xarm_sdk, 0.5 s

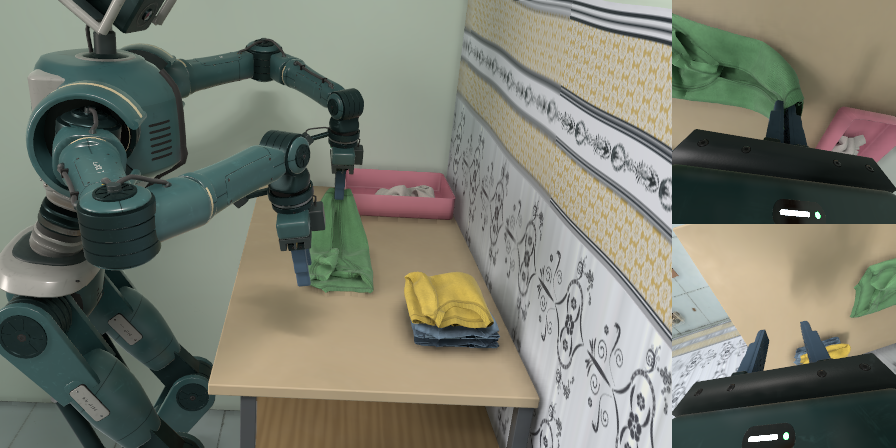R 384 -250 153, 18 17 -97, 4 98 18, 46. L 473 213 125, 0 15 -99, 1 99 15, 4. Base. Camera 343 -1298 646, 8 93 -37, 100 -6 6
right.set_servo_cartesian([384.4, -249.7, 153.5, 169.5, 10.0, 175.7])
right.set_gripper_position(353)
left.set_servo_cartesian([473.2, 212.6, 125.1, 171.4, 0.2, 179.5])
left.set_gripper_position(29)
base.move(0.0, 0.0, 0.0)

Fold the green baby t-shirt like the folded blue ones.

left.set_servo_cartesian([472.0, 161.4, 141.9, 162.7, 0.3, 178.6])
left.set_gripper_position(5)
base.move(0.0, -0.1, 0.0)
